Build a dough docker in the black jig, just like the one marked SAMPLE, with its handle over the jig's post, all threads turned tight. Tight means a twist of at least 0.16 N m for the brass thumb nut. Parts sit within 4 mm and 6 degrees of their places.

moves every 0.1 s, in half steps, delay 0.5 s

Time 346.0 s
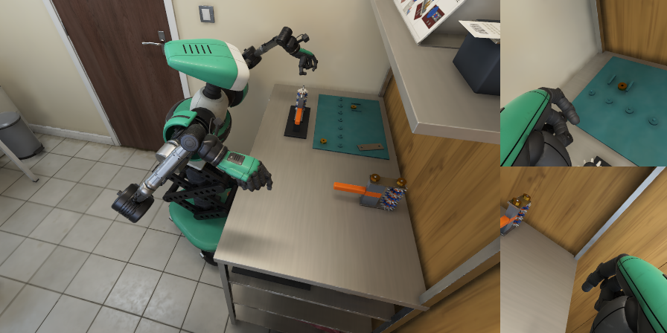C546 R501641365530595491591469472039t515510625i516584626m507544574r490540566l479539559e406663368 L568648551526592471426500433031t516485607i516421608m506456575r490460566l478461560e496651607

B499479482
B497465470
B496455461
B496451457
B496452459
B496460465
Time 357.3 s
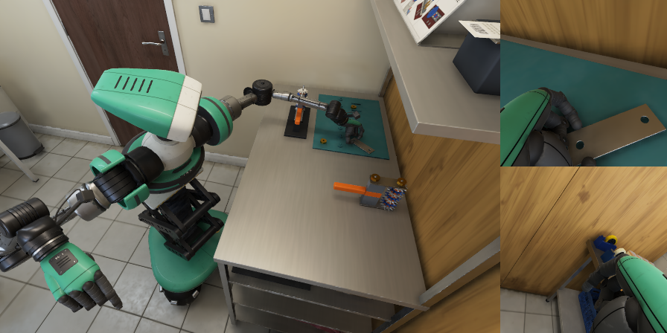C546 R424642293525595481575469441039t515510625i516584626m507544574r490540566l479539559e336663330 L621703487524591467419500442023t516480607i517429608m506455563r490457556l478458551e509655519

Lm500500504r500500503l500500503
L500492500501500502500m500500503r500500502l500500502
L500480500504500503500r500500502
L499474498508500507500
L500478500517500512500r500500501l501500501
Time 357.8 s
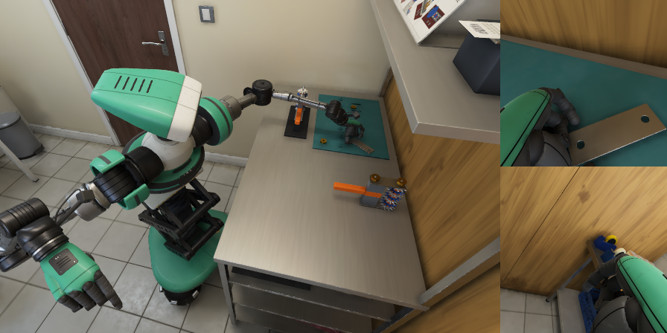C546 R424642293525595481575469441039t515510625i516584626m507544574r490540566l479539559e336663330 L621703487524591467419500441031t516485607i516421607m506457570r490459562l478460556e509655519

L500482500523502516500r500500501
L500486500527502518500
L500484500527500520500
L500484500527500520500e530468457
L500486500524500517500
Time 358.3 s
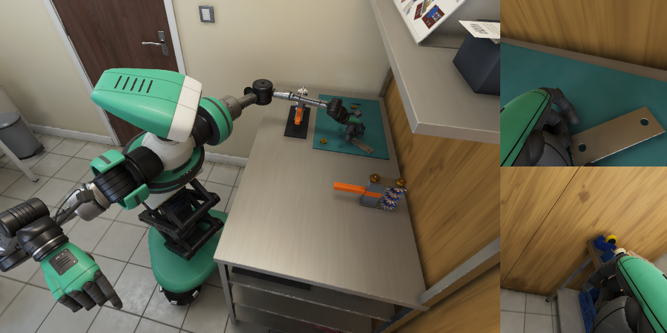C546 R424642293525595481575469441039t515510625i516584626m507544574r490540566l479539559e336663330 L621699487521593471419500441031t516485607i516421607m506457574r490460565l478461559e511652517

L500490500517500512500
L500492500510500506500
hold
hold
hold
